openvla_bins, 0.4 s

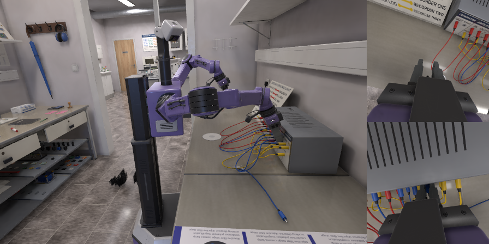R 425 72 905, 46 86 22, -14 32 -94, 12. L 288 -161 1285, 48 83 28, 2 31 -95, 26. Base. Camera 486, -6 -95 -31

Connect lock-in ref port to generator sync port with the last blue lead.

122 128 129 128 128 128 0 128 128 128 128 128 128 71 128 128 128
